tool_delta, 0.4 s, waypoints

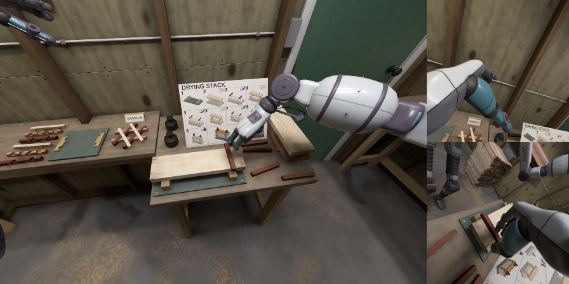R 111 473 445, -15 96 23, -83 0 -55, 30, tips 22 33 153, 30 83 155, 5 83 154. L -420 84 489, 68 52 52, 45 26 -85, 119, tips 21 14 152, 30 -130 154, 6 -130 154. Base. Camera 1466, 0 72 69, 100 0 0

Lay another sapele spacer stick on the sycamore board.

R506440523484500444501t500500500m500500500 L499500500i500500500m500500500 B500500500
